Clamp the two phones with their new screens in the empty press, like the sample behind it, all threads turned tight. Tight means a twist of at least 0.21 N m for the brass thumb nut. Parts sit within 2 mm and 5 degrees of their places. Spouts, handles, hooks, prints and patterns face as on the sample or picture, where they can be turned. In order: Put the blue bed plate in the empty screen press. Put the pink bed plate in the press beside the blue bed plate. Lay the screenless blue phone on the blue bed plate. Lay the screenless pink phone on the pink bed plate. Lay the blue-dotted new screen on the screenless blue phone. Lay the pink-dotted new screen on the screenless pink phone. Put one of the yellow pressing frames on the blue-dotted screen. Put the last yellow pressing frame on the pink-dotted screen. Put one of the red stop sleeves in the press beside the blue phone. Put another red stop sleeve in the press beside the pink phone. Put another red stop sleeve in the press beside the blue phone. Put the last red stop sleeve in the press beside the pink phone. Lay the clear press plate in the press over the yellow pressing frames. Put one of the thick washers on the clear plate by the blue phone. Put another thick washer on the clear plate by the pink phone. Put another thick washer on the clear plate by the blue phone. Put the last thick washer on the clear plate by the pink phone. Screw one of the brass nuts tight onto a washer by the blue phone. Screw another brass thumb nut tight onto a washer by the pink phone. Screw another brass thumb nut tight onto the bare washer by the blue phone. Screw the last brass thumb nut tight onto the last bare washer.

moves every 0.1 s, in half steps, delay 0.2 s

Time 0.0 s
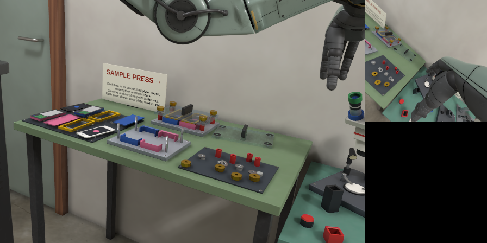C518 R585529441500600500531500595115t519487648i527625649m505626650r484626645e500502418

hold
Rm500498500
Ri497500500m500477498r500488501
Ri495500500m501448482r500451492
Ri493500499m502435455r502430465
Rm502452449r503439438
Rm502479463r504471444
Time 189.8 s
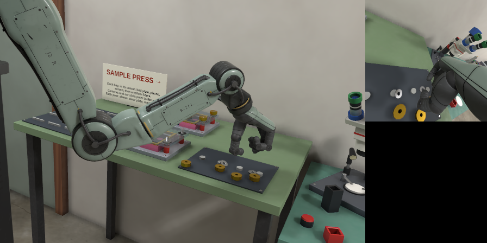C518 R557596474500600500590500543019t522530628i523583631m508552589r487548580e456573436

R502508500
hold
hold
hold
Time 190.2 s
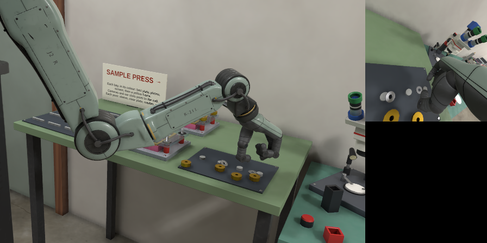C518 R559598473501600500591499542019t522530628i523583631m508552589r487548580e456573436

hold
hold
R500514500
R500528500
R498534500
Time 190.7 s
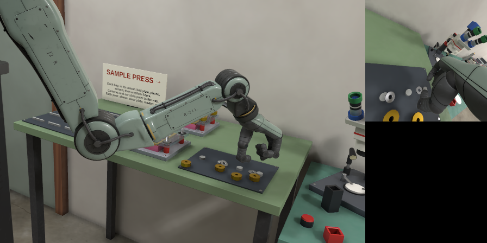C518 R560599473502600500591498542019t522530628i523583631m508552589r487548580e456573436

R498534500
R498528500
R500518500
R500508500
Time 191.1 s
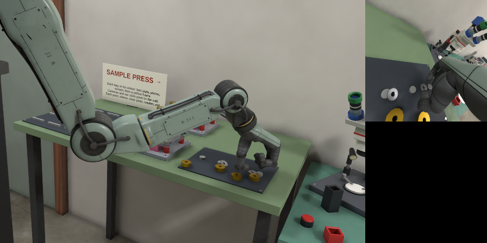C518 R559606473501600500591499542019t522530628i523583631m508552589r487548580e454574436

R500502500
hold
Rt500501500i500498500
Rt500505500i501495500
hold
Ri501495500
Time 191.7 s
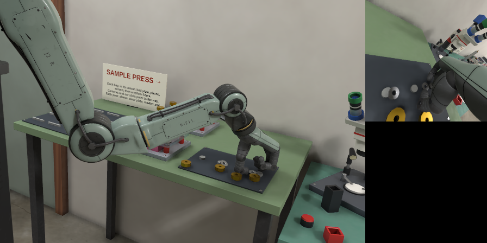C518 R559608473502600500591498542018t522530628i523582631m508552589r487548580e453574436

Ri501495500
Rt500501500i500495500
Rt500502500i500495500
Rt500503500i500495500
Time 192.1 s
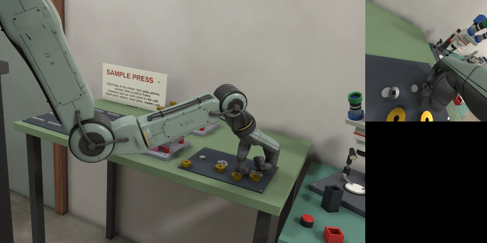C518 R559608473502600500591498542010t522535628i524575631m508552589r487548580e453574436

Rt500504500i501495500
Rt500501499i500498499
Rt500503498i501497497m500500497r500500497
Rm500500496r500500496
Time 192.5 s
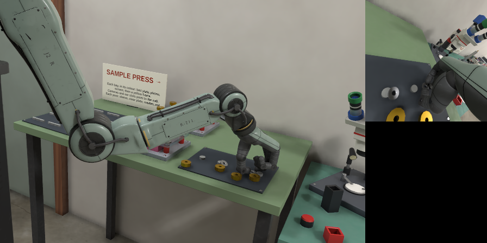C518 R559608473502600500591498542007t522536629i524572632m508552589r487548580e453574436

Rt500505498i501495498
Rt500504499m500500496r500500497
Rm500500496r500500497
hold
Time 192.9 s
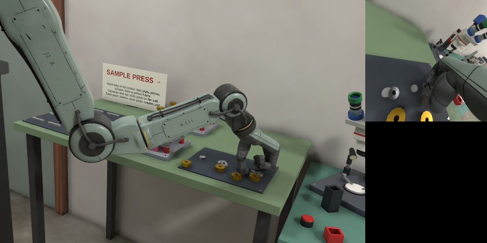C518 R559608473502600500591498542007t522536629i524573631m508552585r487549575e453574436

Rm500500496r500501497
R500500500
R500492500m500501497r500501497
R500482500
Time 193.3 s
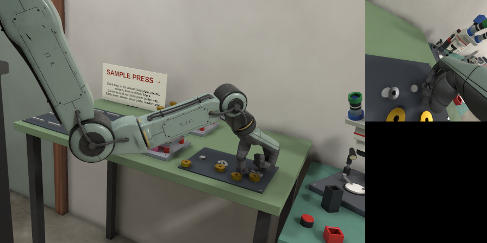C518 R559608473502600500591499542007t522536629i524572631m508552580r487549572e453574436

R500476500
R500476500m500500499r500501499
R496478502
R492478503
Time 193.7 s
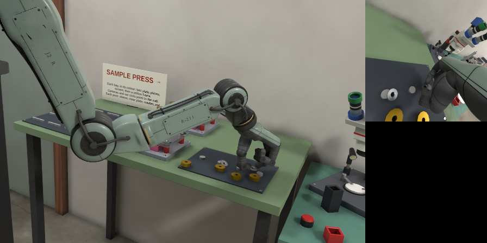C518 R559604473502600500591498542008t522536629i524572631m508553579r487550570e454574436

R489480505
R481480508
R463480514500502502500
R444480522
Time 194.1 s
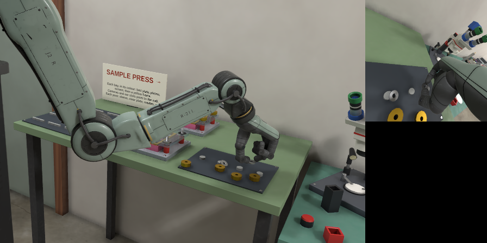C518 R557599474502600500591498542008t522536629i524572631m508553578r487551569e454574436

R423480533
R412480538500500500500
R406482538
R406482538
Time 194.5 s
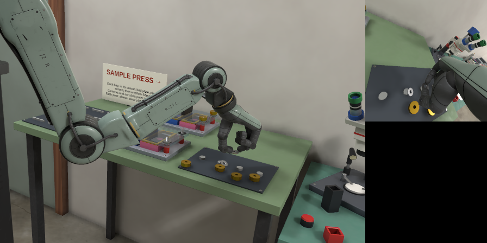C518 R543594480502600500591498541008t522536629i524572631m508553578r487551569e446576437

R408482538
R408482538500502502500
R406482540
R406484540
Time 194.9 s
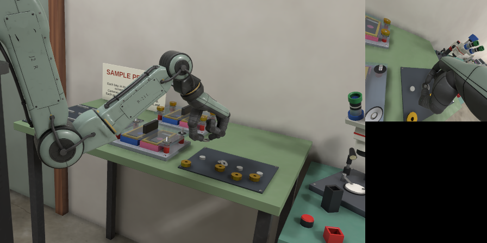C518 R522590488502600500592498540008t522536629i524572631m508553578r487551569e433580436

R406486538
R406488538
R406490540500500502500
R404494541
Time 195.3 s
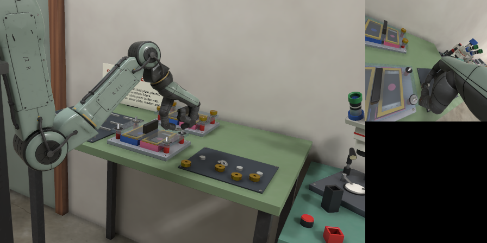C518 R498586497502600501592498539008t522536629i524572631m508553578r487551569e422581433

R404496541
R404498541498500502500
R406502540
R406506540500502502500
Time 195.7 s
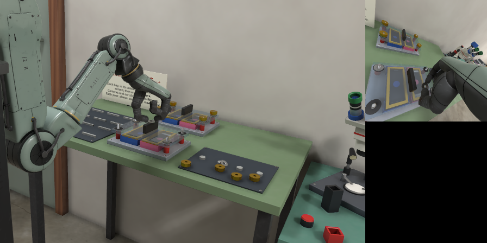C518 R480585504502600500592498539008t522536629i524572631m508553578r487551569e418582430

R414514538
R427520532
R454524519
R479524508
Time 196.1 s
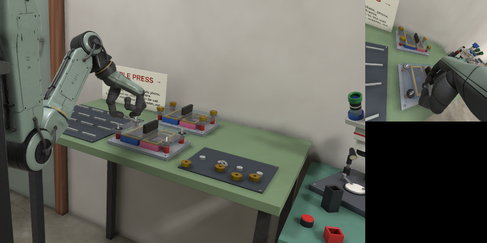C518 R458587513503600500593498538008t522536629i524572631m508553578r487551569e416582429

R494518505
R498508502
hold
hold
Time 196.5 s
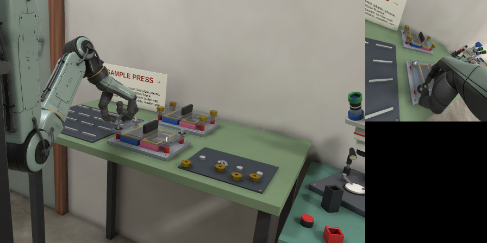C518 R455591514502600500593498538008t522536629i524572631m508553578r487551569e416582428

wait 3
R500502502
R500506502
R502510500
R502514500
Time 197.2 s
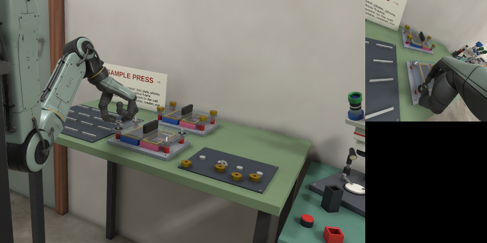C518 R455592514502600500592498538008t522536629i524572631m508553578r487551569e415582428

R500516500
R500516500
R500514500
R500512500
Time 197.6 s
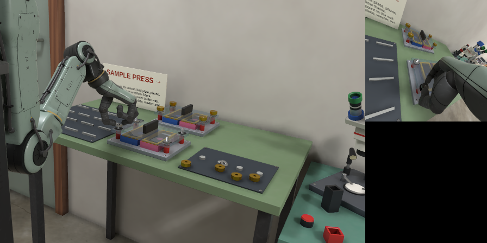C518 R455595514502600500592499538008t522536629i524572631m508553578r487551569e415582426

R500508500
hold
hold
Rt500502499i500498499
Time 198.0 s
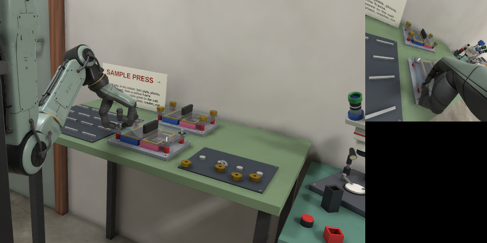C518 R455597514502600500592499538008t522536629i524572631m508553578r487551569e415582425

Rt500501500i500499500
Rt500499500i500501500
hold
Rt500498500i500502500
Rt500498500i500503500
Rt500495500i499507500m500500501r500500501
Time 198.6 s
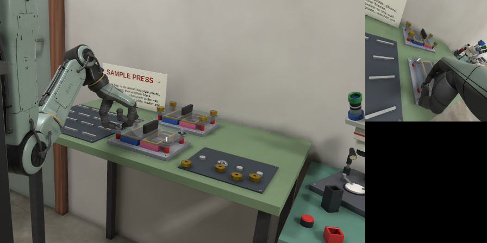C518 R455597514502600500592498538009t522535629i524573631m508553578r487551569e415582425

Rt500493501i498512500m500499506r500499505
Rt500496499i498511499m500500507r500499506
Ri499508499m500500507r500499506
R500490500i500501500m500500506r500499505
R500472500t500501500i500497500r500499504
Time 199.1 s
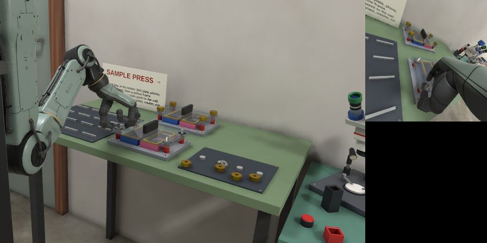C518 R455597514502600500592498538020t522529629i523584631m508552583r487550573e415582425

R502454498t500502500m500500503r500499503
R506442497i500497500
R517444494502500502500i500499500
R537460486502498504500t500499500
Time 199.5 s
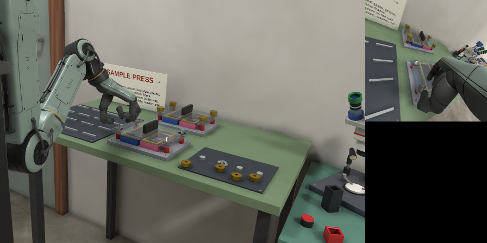C518 R456589514502600500592498538019t522530629i523583630m508552589r487548579e416582430

R554476478505498506500t500499500i500501500
R567488471507498507500
R573494470507498507500
R573498470507498507500
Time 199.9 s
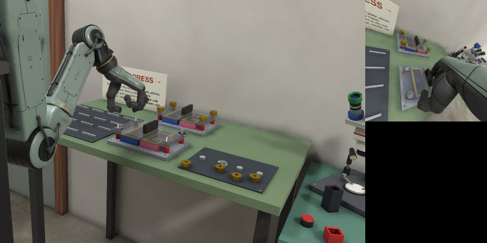C518 R463582511499600503592500539019t522530628i523583630m508552589r487548580e417581433

R573500470509498507500
R575500470509498505500
R575502470507498505500
R577504469507498507500
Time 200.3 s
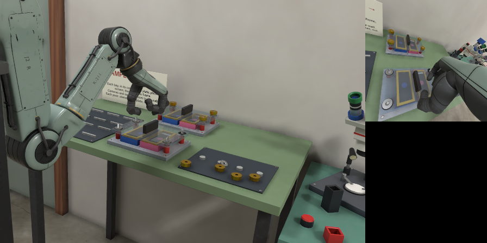C518 R481581504491599510591504541019t522530628i523583630m508552589r487548580e421581433

R581506467509498507500
R587510464509498507500
R592514462509498507500
R596520461511498507500
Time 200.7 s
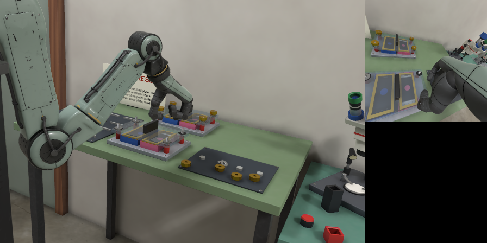C518 R497582499485598515590507543019t522530628i523583630m508552589r487548580e427581435

R596528461511498509500
R596534461511498509500
R592538462511498507500
R587540464511498507500
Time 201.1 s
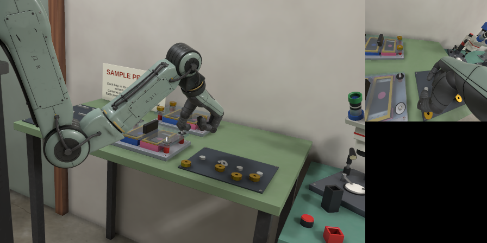C518 R518586491477595522588510546019t522530628i523583630m508552589r487548580e440578435

R569536472509498505500
R542528483504500502500
R519520492
R506512499500500500500
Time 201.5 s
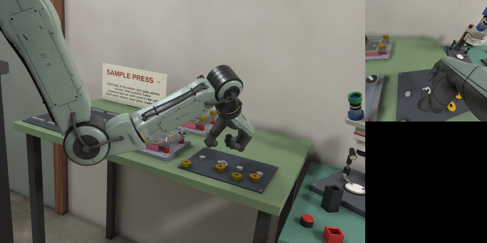C518 R536594483470591529586512550019t522530628i523583630m508552589r487548580e452575433

R502506502
R502502500
R500500500
hold
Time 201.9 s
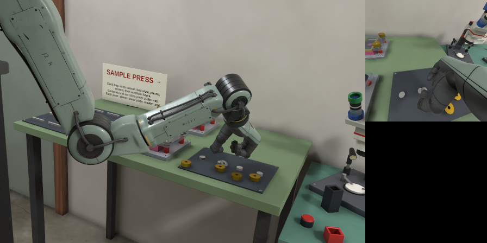C518 R539597482470591530586513550019t522530628i523583630m508552589r487548580e454574433

hold
hold
hold
R500514500
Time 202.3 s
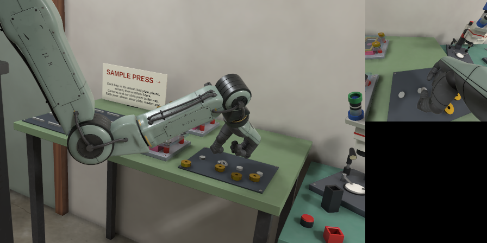C518 R539597482470591529586512550019t522530628i523583630m508552589r487548580e453574433

R500528500
R498534500
R498534500500500498500
R500528500
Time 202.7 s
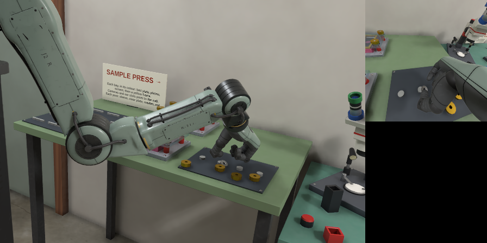C518 R539601482470591529586513550019t522530628i523583630m508552589r487548580e453574433

R500518500
R500508500
hold
Rt499501500i500499500
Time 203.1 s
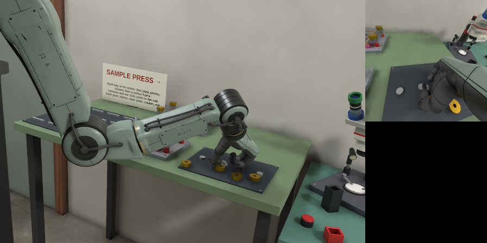C518 R539607483470591529586512550019t523530628i523583630m508552589r487548580e451575432

R500502500t499505500i501495500
hold
Ri500495500
Ri500495500
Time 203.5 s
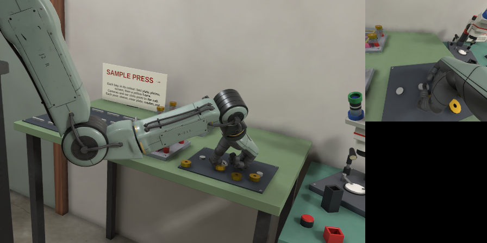C518 R539607483470591529586512550014t523533628i523579630m508552589r487548580e451575432

Ri500495500
Rt499502500i500495500
Rt499503500i500495500
Rt500504500i501495500
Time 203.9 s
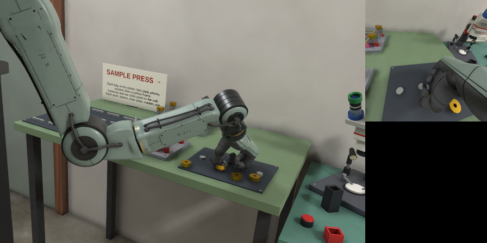C518 R539607483471591529586512550010t523535628i524575630m508552589r487548580e450575432

Rt500504500i501495500
Rt500501499i500498499
Rt500502498i500498498m500500497r500500497
Rm500500496r500500496
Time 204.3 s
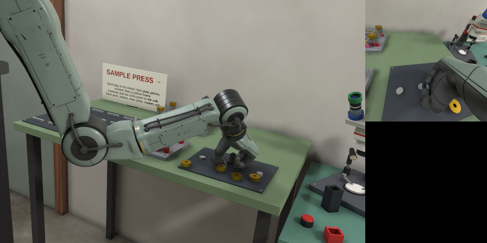C518 R539607483471591529586512550007t522536630i524572632m508552589r487548580e451575432

Rt500502499
Rt500501499m500500496r500501497
hold
hold
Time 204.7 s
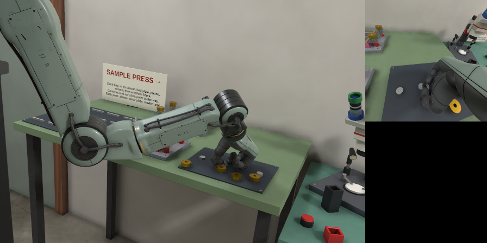C518 R539607483471591529586512550007t522536629i524572631m508553586r487548576e450575432

R500490500
R500480500
R500476500
R498476500
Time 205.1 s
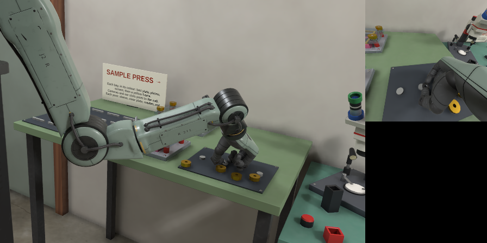C518 R539605483471591529586512550007t522536629i524572631m508553583r487549574e451575432

R496476504
R495478507498500498500
R491478511
R484478516496500496500
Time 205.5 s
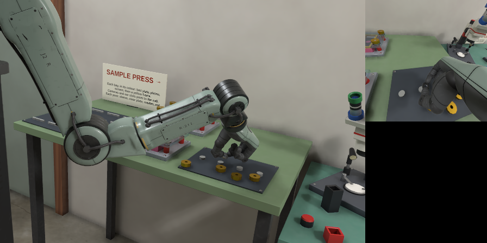C518 R539600483471591529586512550007t522536629i524572631m508553583r487549574e452575433

R469474532491502491500
R453472549487502487500
R438472563482500484500
R433472572482502482500m500500499r500500498
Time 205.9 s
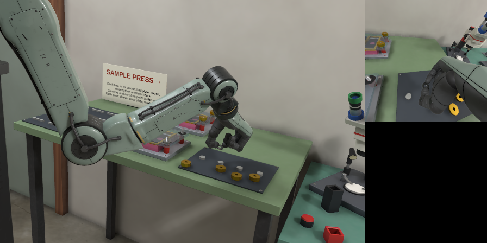C518 R534595488476594524587509548007t522536629i524572631m508553583r487549574e449576434

R433476572482502482500t500502499m500500498r500501498
R435480567482500482500t500503499i501495498m500500497r500501497
R439488565482500484500m500501497
R440498563484502484500r500501498
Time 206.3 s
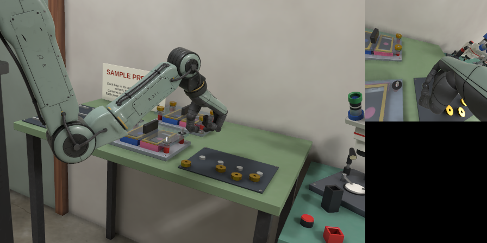C518 R520589503491599511589503546007t522536629i524572631m508553582r487550572e439578440

R453508549489502487500t500504498m500501498
R473516527493500495500r500500499
R489516511498498498500
R498510504t500503498i500496498
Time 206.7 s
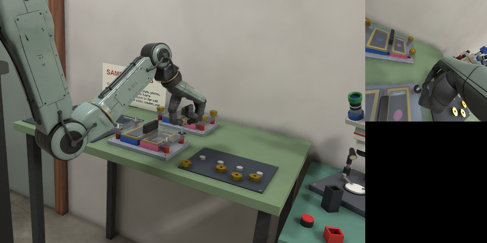C518 R508590514502600500590498545008t522536629i524572631m508554579r487551570e432579444

R500504502t500502499i500497499m500499501r500500501
Rm500499502
Rm500499503r500499502
Rr500499502
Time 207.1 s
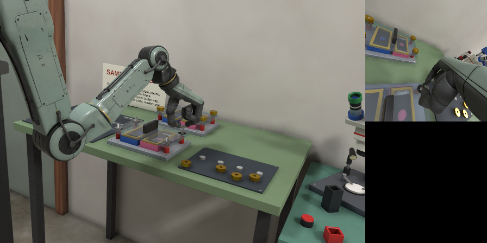C518 R508591515503600500589498545007t522536629i524572631m508553579r487551570e431579443

hold
hold
R500502500
R500504502
R500510502
